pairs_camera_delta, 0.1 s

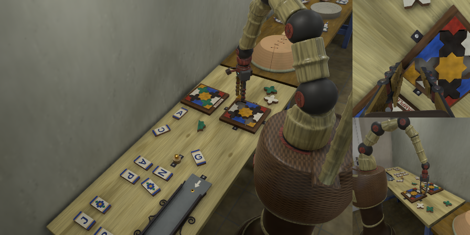R 365 -128 1674, 8 75 66, 15 65 -75, 39. Base. Camera 1963, -8 -74 -67

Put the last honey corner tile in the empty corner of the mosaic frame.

position x=-1 y=+2 z=-2 grip=-6 | base forward=+0 left=+0 turn_left=+0.0
